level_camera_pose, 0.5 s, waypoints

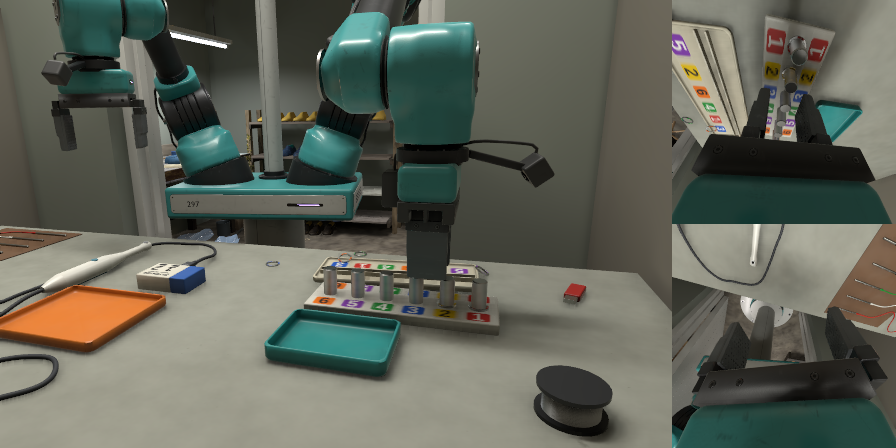R -357 45 725, 0 100 0, -98 0 -18, 94. L 94 158 461, 0 100 0, -30 0 -96, 34. Camera 217, -1 25 97, 100 2 0
R411511431500600500402500482094 L524539365500600500470500404034

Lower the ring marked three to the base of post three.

L488537396500600500476500403034
